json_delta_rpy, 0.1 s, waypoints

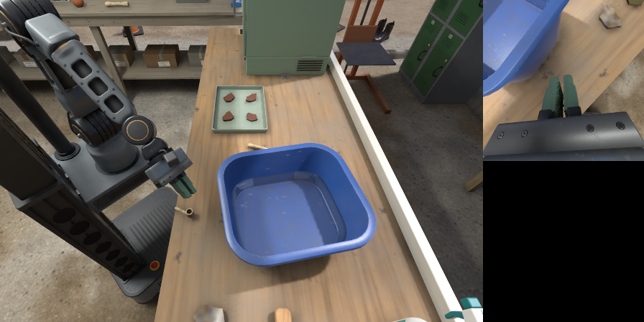R 111 -410 148, 4 -74 -67, -99 -11 6, 6. Camera -27 -747 677, 45 45 -77, 71 -71 -1

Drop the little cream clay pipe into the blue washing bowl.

{"arm": {"position": {"x": -6.4, "y": 13.2, "z": -30.0}, "rotation": {"roll": 2.3, "pitch": -1.4, "yaw": 5.8}, "grip": 0.44}}
